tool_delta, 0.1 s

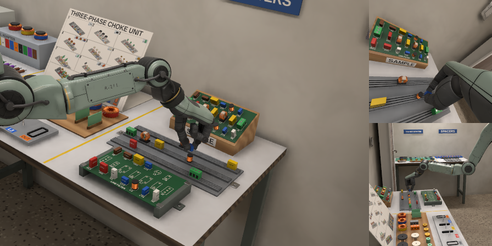R 86 553 978, 5 100 2, 95 -6 30, 0, tips 19 44 148, 22 66 150, 8 53 76, -13 50 68. Base. Camera 628, 5 45 89, 99 -12 0

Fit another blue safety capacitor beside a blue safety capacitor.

R478477496500497532501t502516494i503482493m500500499r500502499 B500500500
